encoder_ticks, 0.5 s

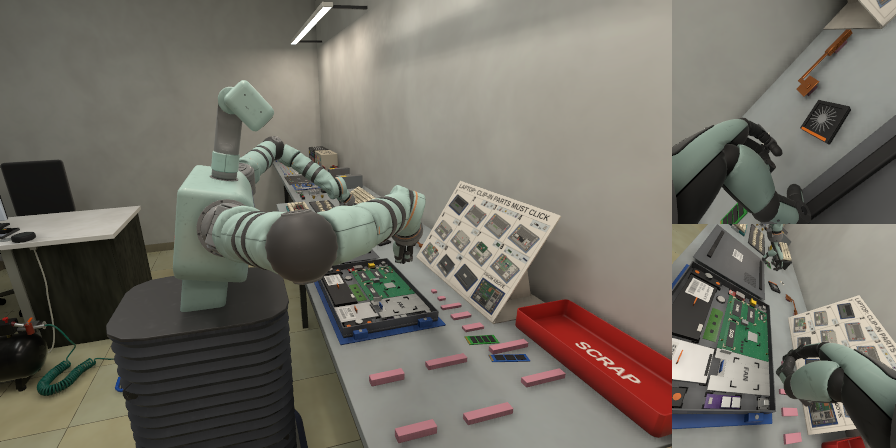R joints 77 98 -60 124 124 -56 2, 451 -247 162, 0 0 -100, 58 82 0, 0, tips 28 66 80, 24 92 102, 5 34 53. L joints 101 89 -112 109 64 -41 82, 552 372 46, 1 0 -100, -100 -9 -1, 24, tips 13 -14 91, 13 -64 91, 6 -36 62. Torso joints 178. Base. Camera 127 -943 534, 22 92 -32, 97 -25 -3
2919,3169,1362,3460,3456,1416,2073,0,28,66,80,24,92,102,5,34,53,3197,3060,773,3285,2780,1580,2981,24,13,-14,91,13,-64,91,6,-36,62,178,0,0,2048

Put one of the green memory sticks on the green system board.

2920,3169,1362,3460,3457,1415,2074,0,28,66,80,24,93,102,5,34,54,3133,3058,750,2999,3152,1772,2432,25,13,-13,91,13,-66,91,6,-37,62,178,0,0,2048
